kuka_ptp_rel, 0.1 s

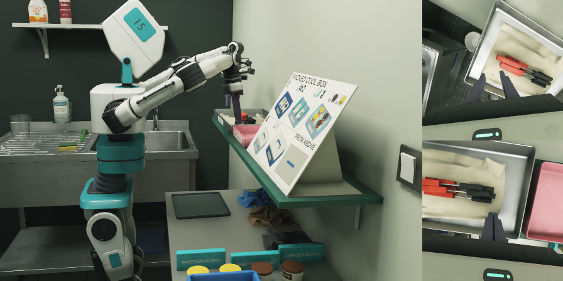R joints 122 19 -100 77 -69 91 -124, 528 -81 358, 18 3 -98, 0 -100 -3, 2. L joints 119 17 -96 51 -66 109 -108, 544 149 394, -5 -5 -100, 57 -82 1, 42. Torso joints 401. Base. Camera 178 -1683 673, 14 96 -24, 99 -14 1

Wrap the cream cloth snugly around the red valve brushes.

R: PTP_REL {A1 -0.17, A2 -0.32, A3 0.00, A4 -0.80, A5 0.28, A6 0.47, A7 -0.37}
R: GRIP(0.0)
L: PTP_REL {A1 -0.07, A2 0.98, A3 0.32, A4 2.32, A5 -0.69, A6 -0.33, A7 -2.75}
L: GRIP(38.7)
